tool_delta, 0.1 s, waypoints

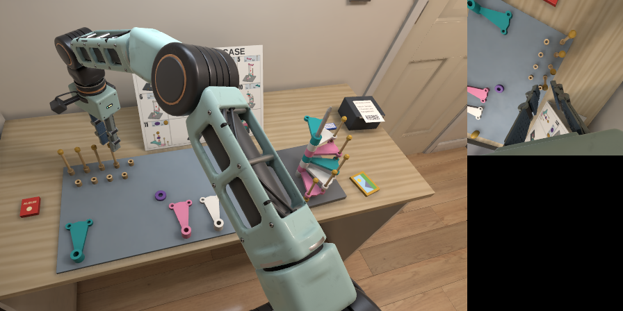R -279 643 552, 0 100 -1, -84 0 55, 30. Base. Camera 770, 8 77 63, 99 -10 0

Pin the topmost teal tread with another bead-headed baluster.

R500500508500500500500 B500500500
